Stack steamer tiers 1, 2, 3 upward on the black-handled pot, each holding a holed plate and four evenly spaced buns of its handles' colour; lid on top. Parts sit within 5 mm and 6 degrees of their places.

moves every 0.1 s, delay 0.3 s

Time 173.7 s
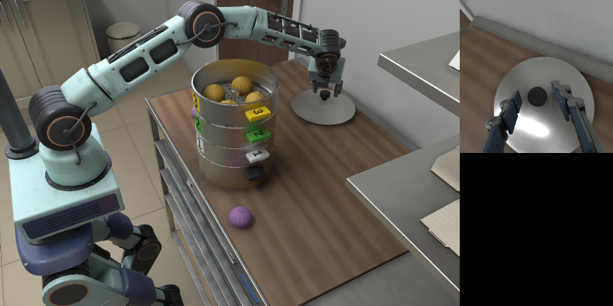C542 R578678521521581554593501463056e485591455

hold
R500500500500500500460
R500500500500500500460
R500500500500500500460
R500500500500500500460
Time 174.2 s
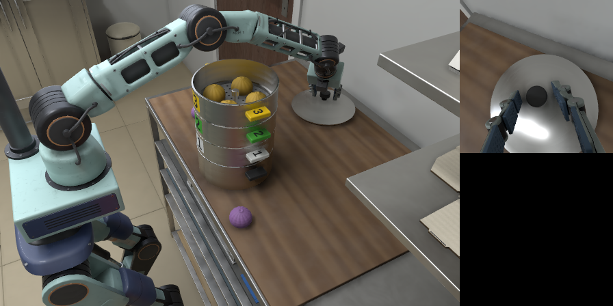C542 R578679521521581555593500463056e485592455

R500500500500500500465
hold
R500498500
R500485500
R500470500
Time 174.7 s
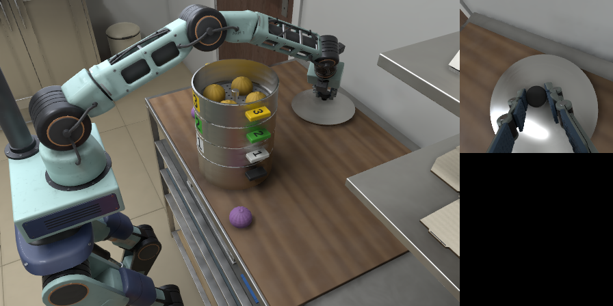C542 R578679521521581555593500463032e485592455

R500455500e492483501
R499448500e491482501
R498445498e490479498
R495446494
R489449489
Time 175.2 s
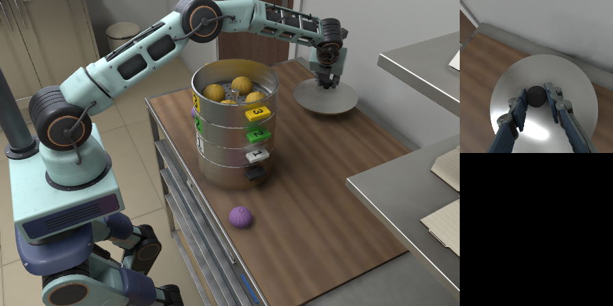C542 R578662521521581554593501463032e482585455

R483453484
R478455480
R476457478
R474458476
R473460474
